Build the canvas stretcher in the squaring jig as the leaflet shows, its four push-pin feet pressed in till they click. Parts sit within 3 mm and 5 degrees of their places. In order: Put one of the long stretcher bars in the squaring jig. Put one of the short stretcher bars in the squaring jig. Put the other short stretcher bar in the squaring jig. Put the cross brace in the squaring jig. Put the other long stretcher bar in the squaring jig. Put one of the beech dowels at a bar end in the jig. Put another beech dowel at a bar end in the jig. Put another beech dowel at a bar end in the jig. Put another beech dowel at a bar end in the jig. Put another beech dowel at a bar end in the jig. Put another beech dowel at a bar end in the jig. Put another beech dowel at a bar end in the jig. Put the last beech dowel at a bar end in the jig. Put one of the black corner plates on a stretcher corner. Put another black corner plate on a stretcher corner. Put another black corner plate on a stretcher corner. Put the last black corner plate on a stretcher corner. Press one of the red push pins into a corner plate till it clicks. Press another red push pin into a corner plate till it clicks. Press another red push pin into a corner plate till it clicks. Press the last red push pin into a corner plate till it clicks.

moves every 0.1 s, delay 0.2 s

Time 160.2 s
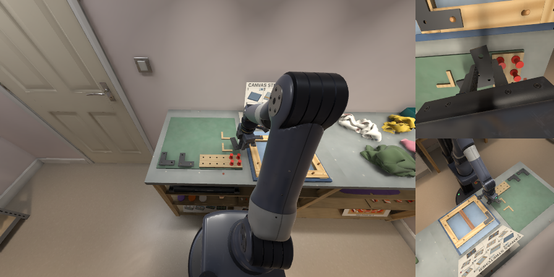C549 R550651363499600500523500403029e542536301

R555498485500478499500
R555499485500479499500
R556499485500479499500
R556499484500478499500
R555499484500478500500
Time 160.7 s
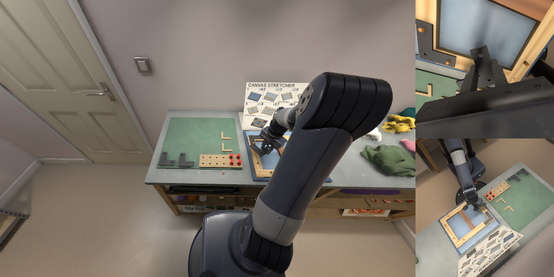C549 R580650355500600500559500420029e553536297

R555499485500479500500
R556500485500479499500
R556499484500478499500
R554499484500478499500
R555500484500478499500
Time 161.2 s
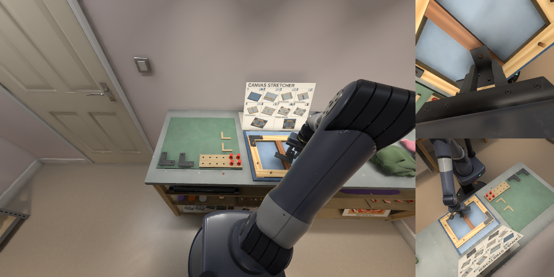C549 R613650345499600500588501453029e569539295

R554502485500479499500
R553505485500479499500
R548508486500481499500
R535512490500486499500
R521513494500492499500
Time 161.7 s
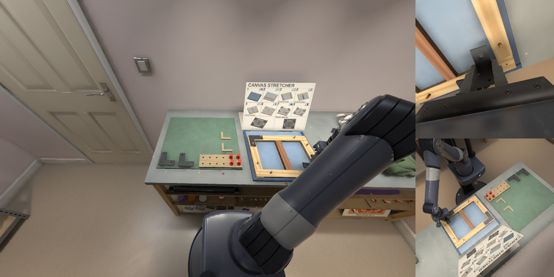C549 R639651338499600500599501487029e582545294

R509509497500496499500
hold
hold
hold
hold
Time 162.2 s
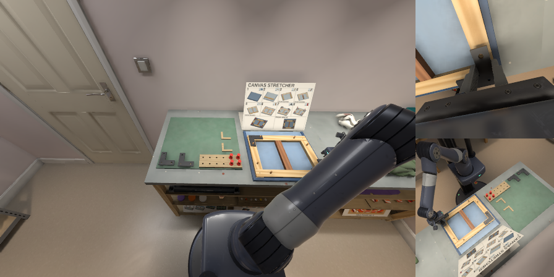C549 R647656335500600500600500498029e589551295

R499499500
R498499501
hold
R498499500
hold
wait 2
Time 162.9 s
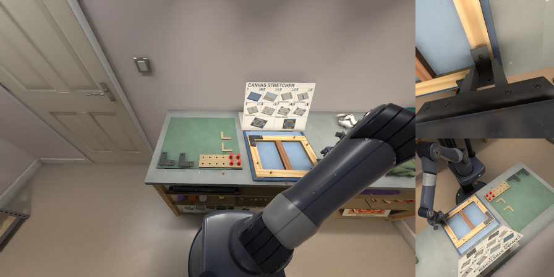C549 R646656336500600500600500498029e589551295

R500501500
R500503499500501500500
R500504499
R500505499
R500505500
R499505500
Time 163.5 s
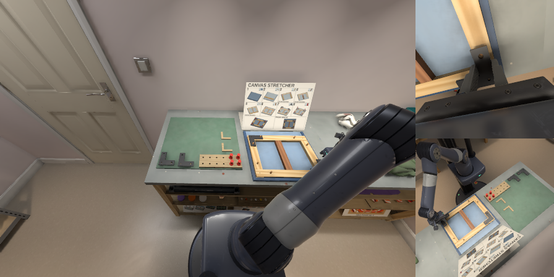C549 R646658336500600500600500497029e590551295

R499504500
R499504499
R499505499
R500505499
R500505500
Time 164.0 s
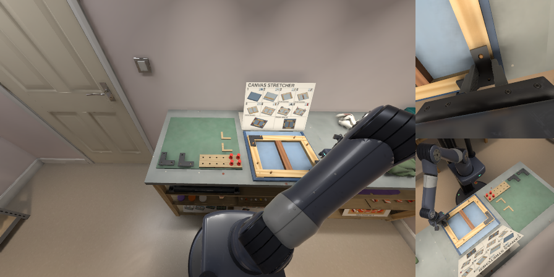C549 R646660336500600500600500497029e590552296

R500504500
R499503500
hold
hold
R499500499
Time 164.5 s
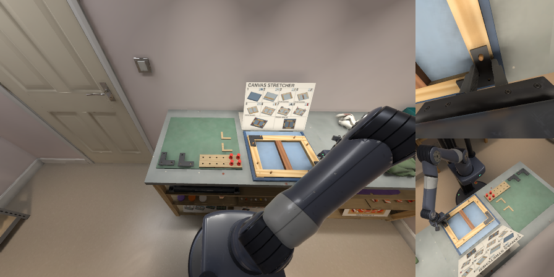C549 R647662336500600500600500497029e591554297

R499499498
R500499498500500500500
hold
hold
R499499500
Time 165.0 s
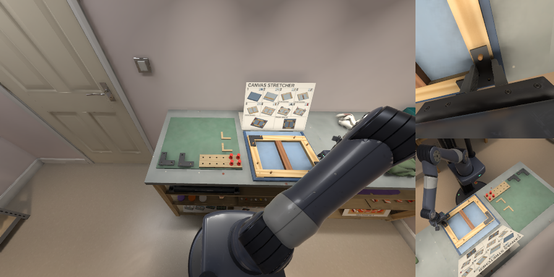C549 R647662335500600500600500497029e591553296

R499499500500500500510
R499499500500500500509
hold
hold
R500498499
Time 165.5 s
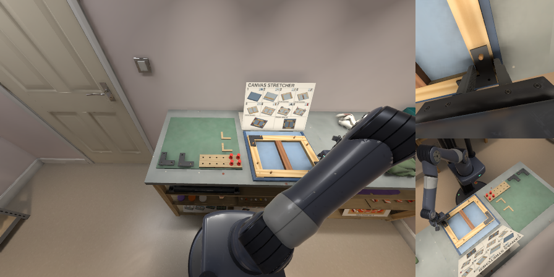C549 R646662335500600500600500497038e591553296

R500490499
R497481500500500500504
R482477501
R465478503
R453484504
R448491504
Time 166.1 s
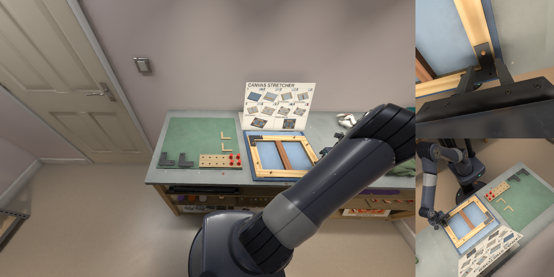C549 R644656336500600500600500497042e587550295

R446496504
R446498504
R447499504
R446500504
R446500504
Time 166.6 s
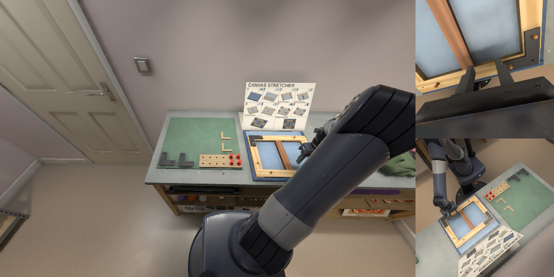C549 R617651338500600500600500497042e571539292

R446500504
R447500504
R447500505
R447499505
R447499504
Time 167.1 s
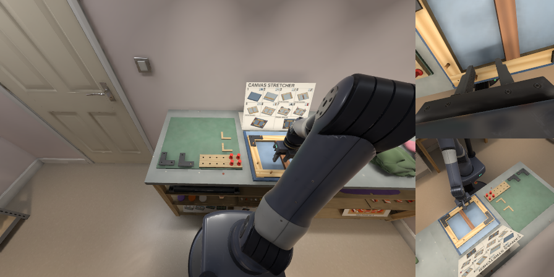C549 R588651341500600500600500497042e557533290

R447500504
R447500504
R446500505
R447500505
R447500505
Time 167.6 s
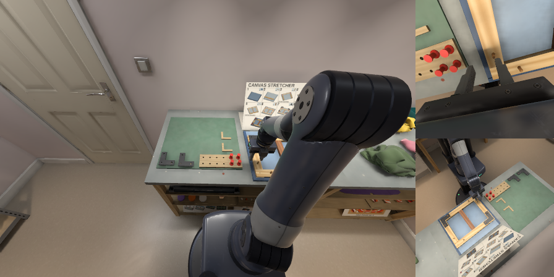C549 R559651344501600500600499497042e545531288

R446500505
R446500505
R447500505
R447500505
R447500505
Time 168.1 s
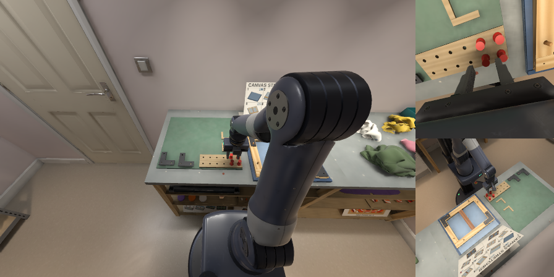C549 R527652347501600500600499497042e533531290

R446500505
R447500505
R447500505
R446500505
R446500505
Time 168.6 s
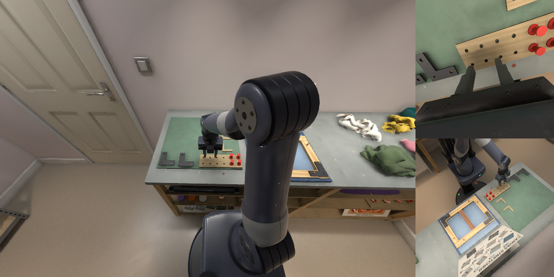C549 R501652349501600500600499497042e523534293

R447500505
R447499505
R448500504
R448501504
R447502504
